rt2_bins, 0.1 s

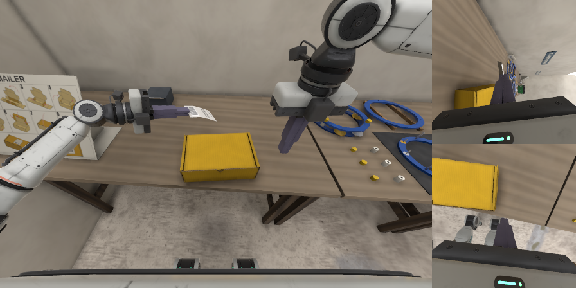R 391 -180 960, -1 -1 -100, 2 -100 1, 0. L 571 110 942, 43 -86 -28, 13 -25 96, 0. Base. Head 0 49. Camera 148 0 1252, 66 0 -75, 0 -100 0

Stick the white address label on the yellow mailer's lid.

0 138 140 122 128 128 130 255 115 118 126 124 126 115 255 128 128 128 128 128
